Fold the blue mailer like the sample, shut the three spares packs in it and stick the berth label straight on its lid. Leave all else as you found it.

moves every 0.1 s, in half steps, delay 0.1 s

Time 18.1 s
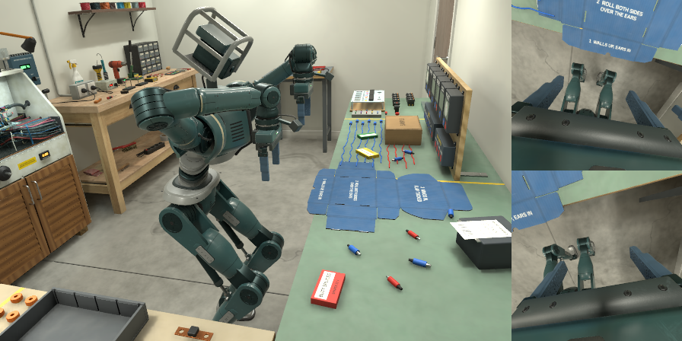C523 R507605504500600500471500404110e441546468 L539588572500600500471500404110e549545647

hold
R500496500 L500494500
R500482500e500482500 L500482500e500482500
R500466500e500464500 L500466500e500464500
R500452500e500454500 L500454500e500454500
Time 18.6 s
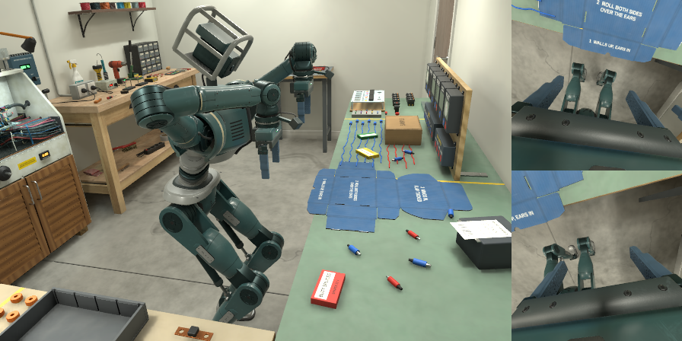C523 R507601504500600500471500404110e441542468 L539584572500600500471500404110e548541647

R500446500e499454502 L500446500e498454499
R500452500e499456502 L500450500e498456499
R500458500e500458500 L500458500e500458500
R500460500e500458500 L500462500e500458500
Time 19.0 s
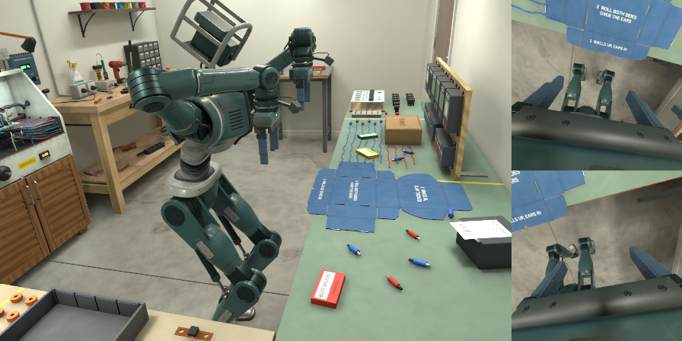C523 R507590504500600500471500404110e441533468 L539574572500600500471500404110e548531647

R500460500e500458500 L500460500e500458500
R500464500e501460498 L500464500e502460501
R500476500e502468496 L500476500e504468502
hold
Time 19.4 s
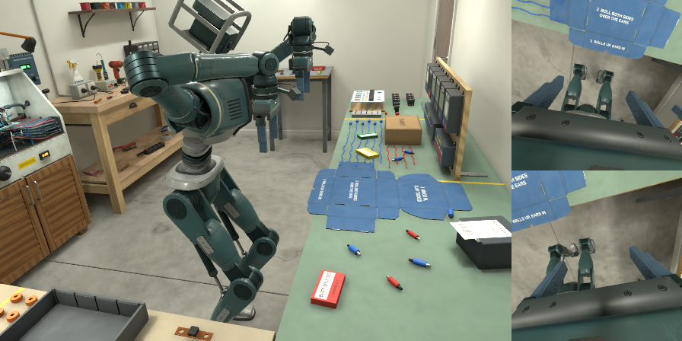C523 R507583504500600500471500404110e441524468 L539567572500600500471500404110e548523647

hold
hold
hold
hold
B503501500
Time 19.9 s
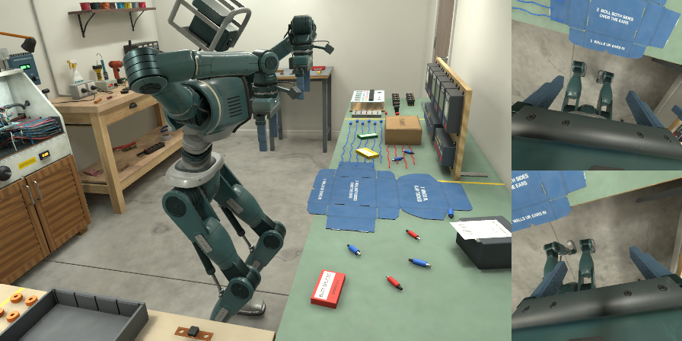C523 R507583504500600500471500404110e441524468 L539567572500600500471500404110e549523647

B512506502
B524512504
B531515505
B528513504
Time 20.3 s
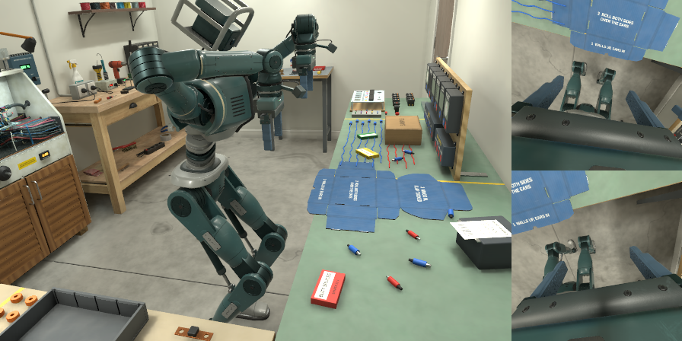C523 R515583505500600500472500404110e451524469 L546567574500600500472500404110e557523649

B515507502
hold
hold
hold
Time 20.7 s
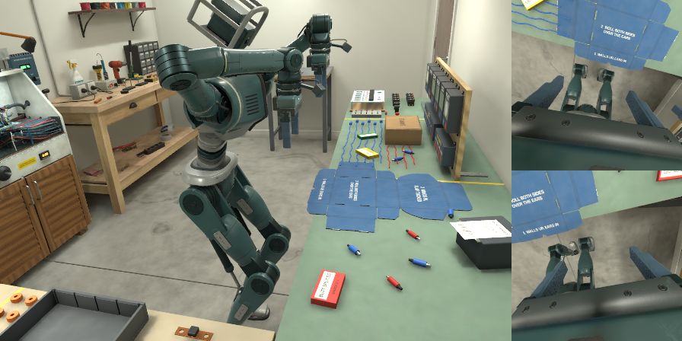C523 R522583507500600500472500404110e456524470 L553567576500600500473500404110e561523650

hold
hold
hold
hold
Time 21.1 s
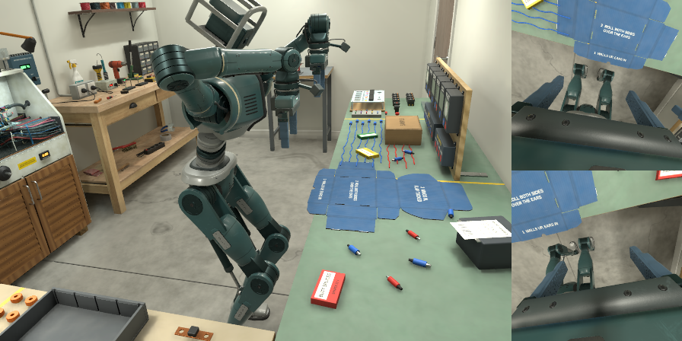C523 R521583506500600500472500404110e456524470 L553567576500600500472500404110e561523650

R502500501502502501500
R502500505505506498500
R502500513510510498500
R504500518517516498500
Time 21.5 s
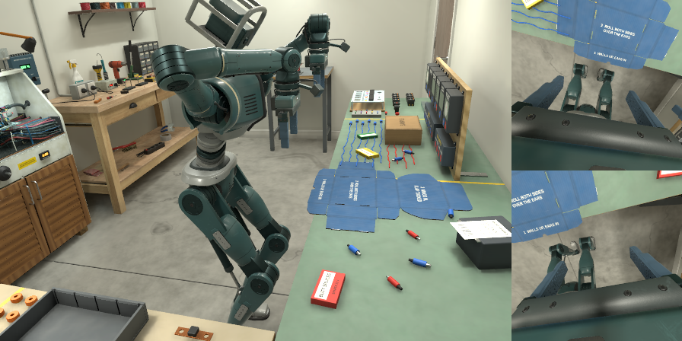C523 R522583507500600502470502405110e456525469 L553567576500600500472500404110e561523650

R508500524524524497500
R511498531531532496500e487522491
R515492537539538498500e487524491
R519484541545544501500e486530488
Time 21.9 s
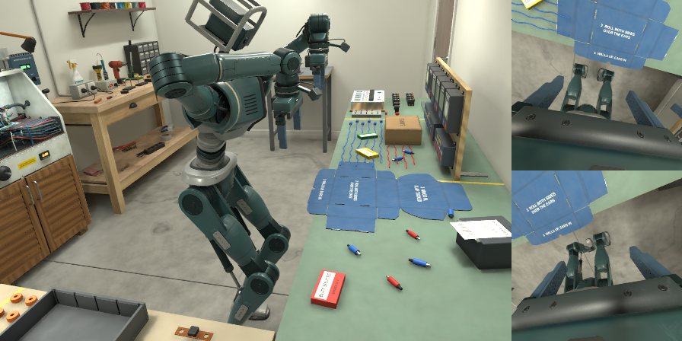C523 R523583513505598521452521415110e453529467 L553567576500600500472500404110e561523650

R525478542550548503500e485536485
R529470544558554505500e485544485
R536458543567558510500e483550485
R541446537575560516500e486558484
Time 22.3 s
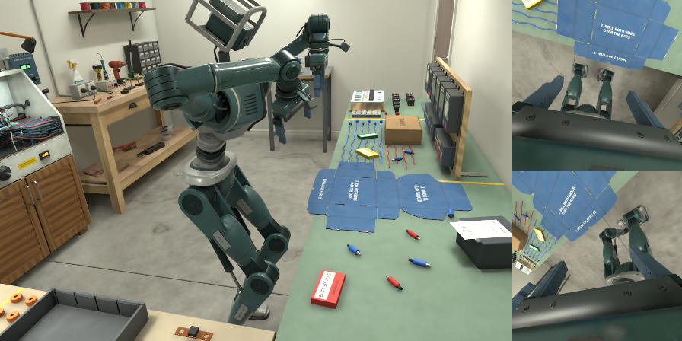C523 R529577522516583553425546452110e450538464 L553567576500600500472500404110e561523650

R547436527580562524500e488562485
R553426514588562530500e489564487
R556418500596560536500e492572489
R562414480604556543500e496574491
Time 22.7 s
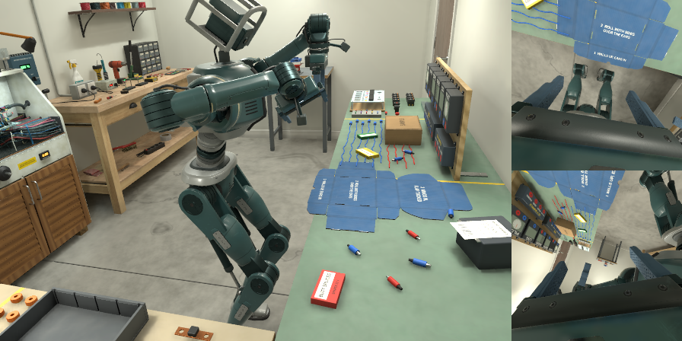C523 R540563527536545582410538519110e448551462 L553567576500600500473500404110e561523650

R564414459613550552500
R567422436621544558500e504582497
R570438417628536562500e511584501
R574458401633526565500e512588504
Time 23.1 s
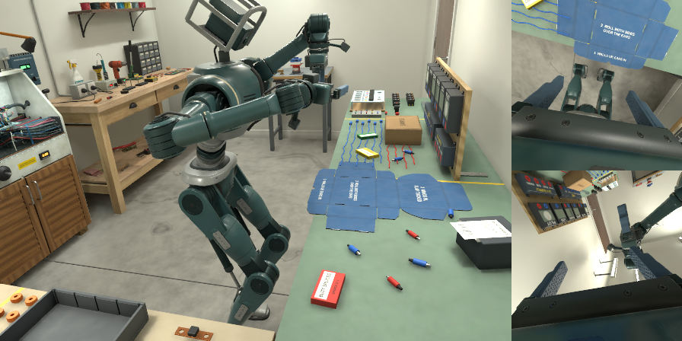C523 R553546516560492580423467555110e448568461 L553567576500600500472500404110e561523650

R579482388641516566500e523586507
R581514382647508567500e525588513
R589554384653502570500e536588518
R603600398659496576500e549586523
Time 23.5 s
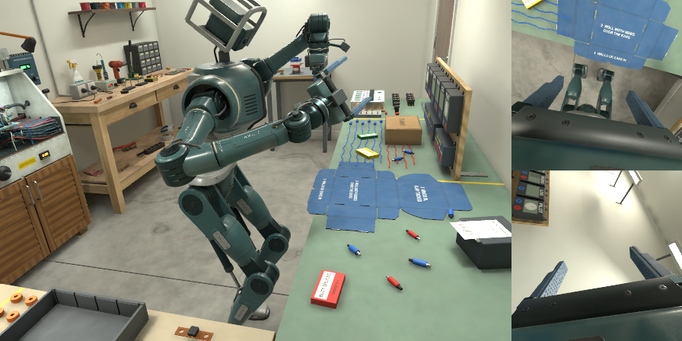C523 R570545492581460543461409488110e454586463 L553567576500600500472500404110e561523650

R616644427657494579500
R619672470640494582500
R609676511608494579500
R590662540577496574500
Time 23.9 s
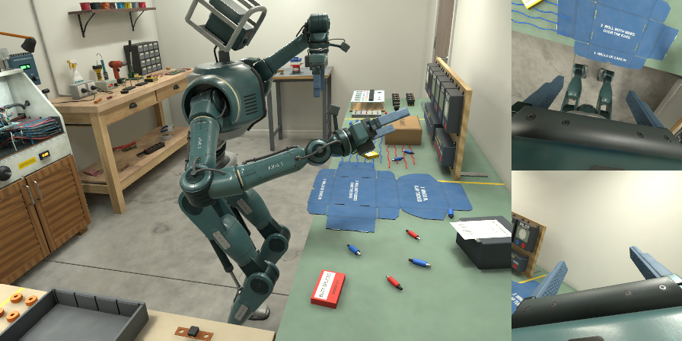C523 R594576480598485513506462408110e469598468 L553567576500600500472500404110e561523650

R569648554553496572500
R552636561537496571500e575494512
R534624560528496568500e572480508
R519612559520496566500e572470508
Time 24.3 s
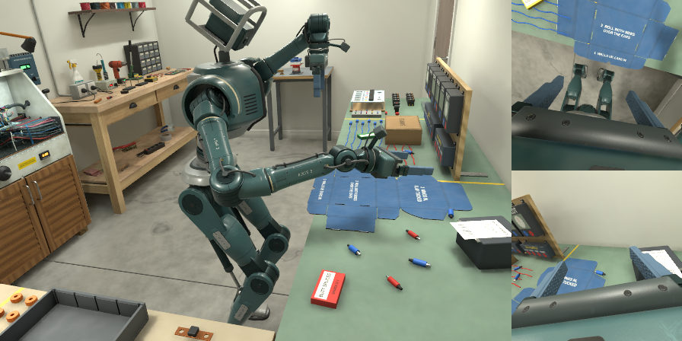C523 R608607491594531517516506402110e485597470 L553567576500600500472500404110e561523650

R504598554514496564500e568464508
R492584546510498564500e564462511
R481572533504500561500e559460512
R475556523500504556500e554454512
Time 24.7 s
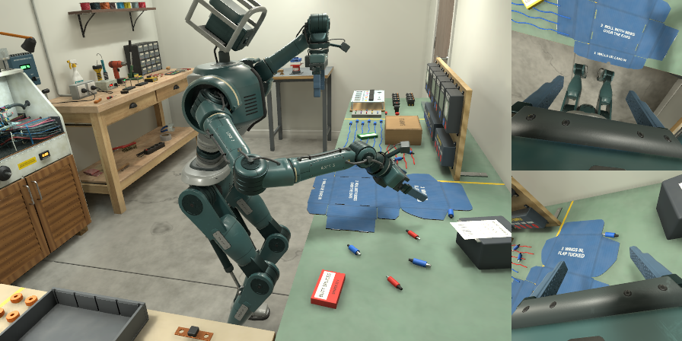C523 R609627502570567524510524403110e499589473 L553567576500600500472500404110e561523650

R470542509496506552500e550452512
R467528499492506550500e547448513
R465518489489508546500e540452514
R466506483490510542500e536452514
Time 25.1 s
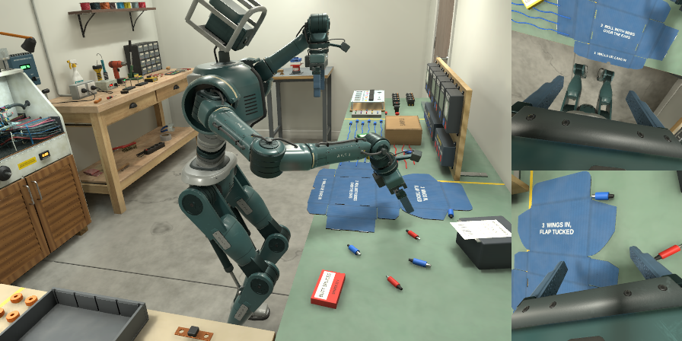C523 R602635503541589519497522403110e509579475 L553567576500600500472500404110e561523650

R466498478490512537500e529456513
R468490474488512532500e521458511
R473486475488510528500e523458512
R475484474490510524500e521462511
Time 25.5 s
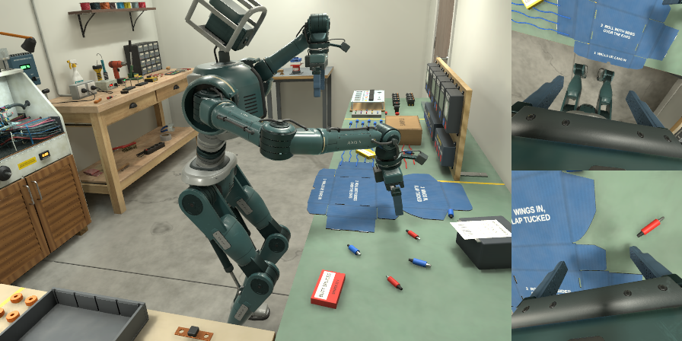C523 R595634499518598509484512402110e514570478 L553567576500600500472500404110e561523650

R479482476492510520500e513470509
R482480479492510516500e510476507
R486484484491508513500e512476508
R489490487494506511500
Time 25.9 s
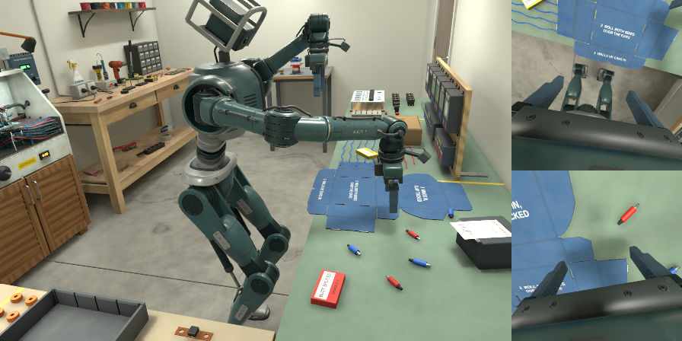C523 R591630494504600502475503403110e516564480 L553567576500600500472500404110e561523650

R494490490496504507500
R497494494
hold
hold
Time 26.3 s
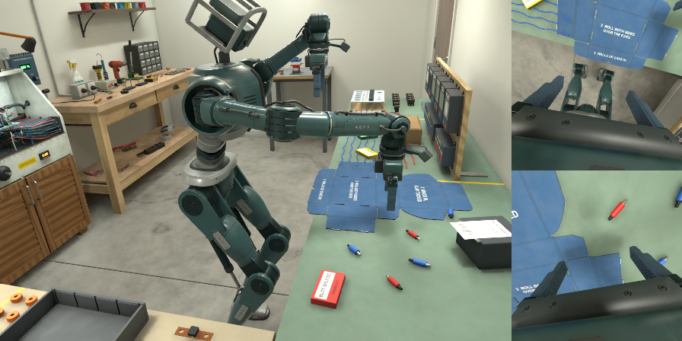C523 R589628492500600500473500404110e517563480 L553567576500600500473500404110e561523650

R500504500500500500460 L526528507500500500460
R500506500500500500460 L553556514500500500460
R502508501500500500460 L578576520500500500460
R500508500500500500460 L584582521500502500460e521544524
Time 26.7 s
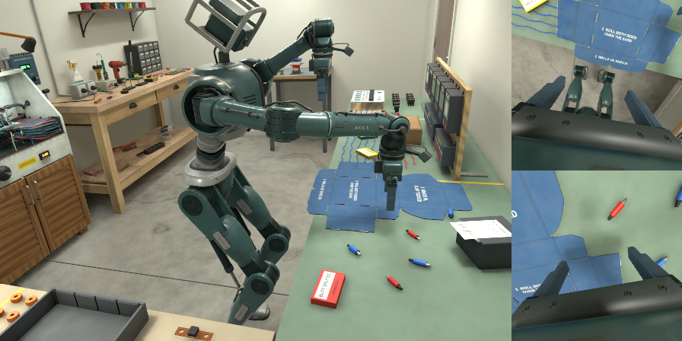C523 R589629492500600500473500404095e517563480 L560574577500600500472500404096e564530653

R499508502500502500460 L586586522500502500460
R500508500500502500460 L587586523500500500460
R500508500500500500460 L587586523500500500460
R500508500500500500460 L588586521501500498460
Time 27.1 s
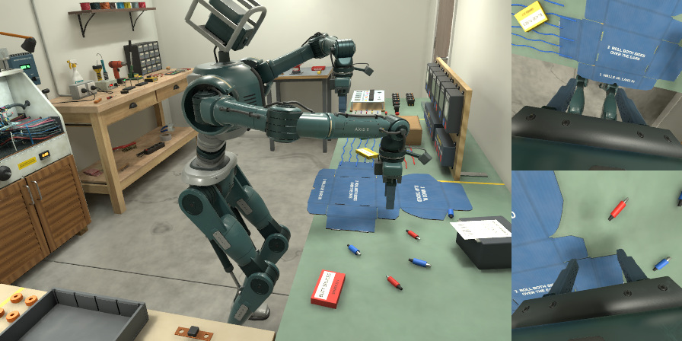C523 R589631492500600500472500404059e517564480 L579593582499600500472500404060e568540657

R499506502500502500460 L587586523499500497460
R500506500500502500460 L587586523498502499460
R500506500500500500463 L587584523500502500462
R500506500 L586584520
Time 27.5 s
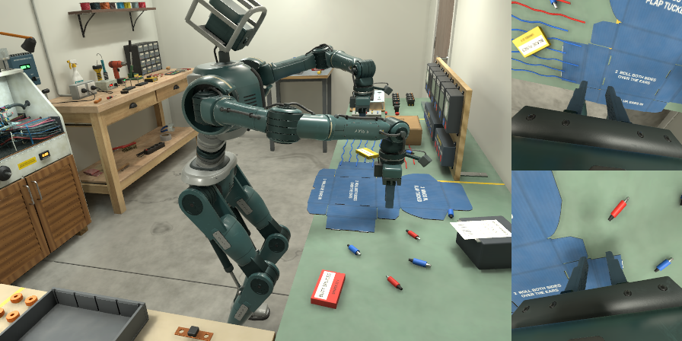C523 R589632493500600500471500404023e517565480 L597611587499600500471500404024e571552657

R500506500 L585584519
R500506500500502500500 L580580519
L569566515
L553552512
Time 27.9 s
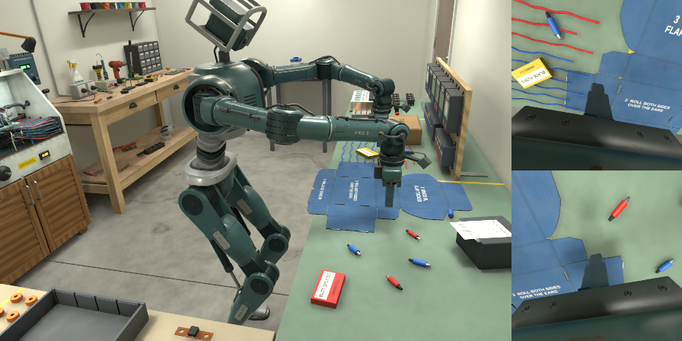C523 R589634493500600500471500404000e517565480 L615628591499600500471500404000e572562651

L531528505
hold
hold
hold
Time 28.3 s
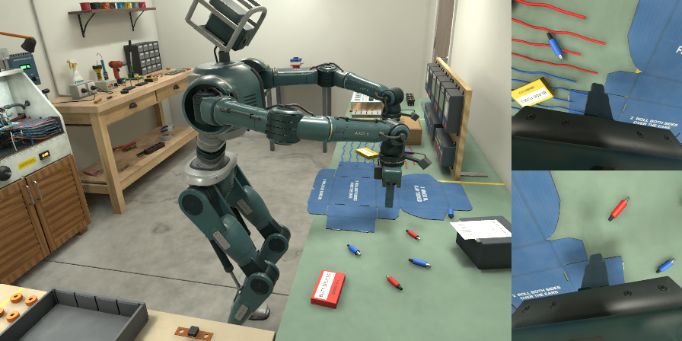C523 R589634493500600500471500404000e517565480 L620634592499600500471500404000e572564649

hold
L500500500
R500514500 L496514503
R500540500 L490540506500498500500
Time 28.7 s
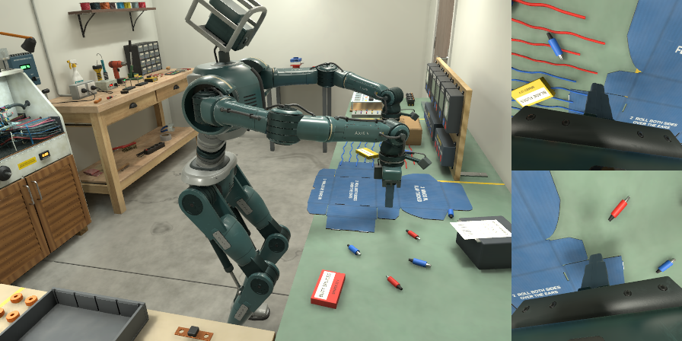C523 R589634492500600500471500404000e517565481 L620634592500600500471500404000e572565649

R499558502 L487562507500496500500e499522506
R502560501e507526508 L487566507e496524503
R500552500e506520510 L493554505
R500538500 L496542503
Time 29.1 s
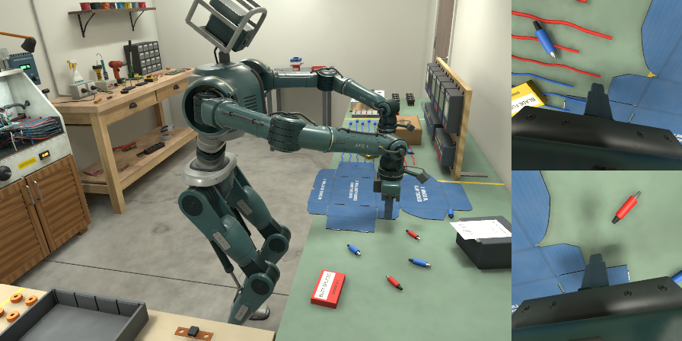C523 R590646493500600500471500404000e519571482 L618647594500600500473500404000e572570650

R499528502 L498530499
hold
L500512500
R500508500
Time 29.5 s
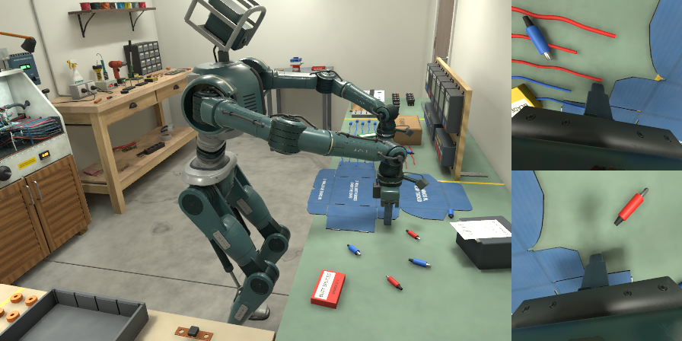C523 R589649493500600500471500404000e519572483 L617649594500600500473500404000e572571649

hold
R503508508 L497510492
R507506522 L493508478
R511506531 L490506468
R509506530 L490506468
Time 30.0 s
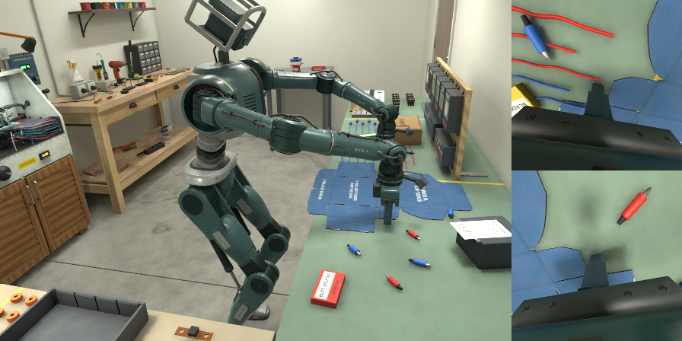C523 R590649495500600499470499405000e520573484 L617649592500600501473501404000e572571647

R505506521503498499500 L493506478
hold
R502500510 L497500489
R503492508 L497492489
